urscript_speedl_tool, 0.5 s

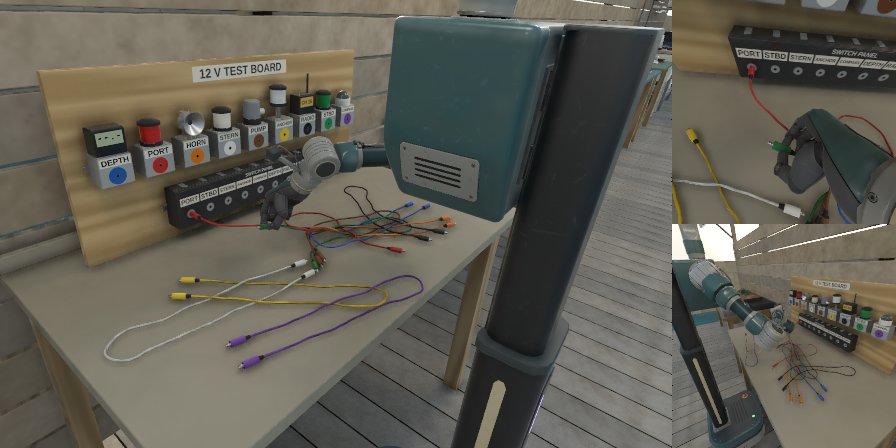R -139 487 893, -28 87 -40, -52 21 83, 0, tips 18 36 106, 18 57 108, 6 46 62, -10 43 56, -22 42 51. Base. Camera 557, 2 46 89, 100 -5 0

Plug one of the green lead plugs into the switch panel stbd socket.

speedl(in_tool([0.053, 0.057, -0.007, -0.19, 0.27, 0.95]), a=5)
rq_move(255)
set_thumb([0.000, 0.000, 0.000])
set_index([0.000, 0.000, 0.000])
set_middle([0.000, 0.000, 0.000])
set_ring([0.000, 0.000, 0.000])
set_little([0.000, 0.000, 0.000])
set_base([0.000, 0.000, 0.000])
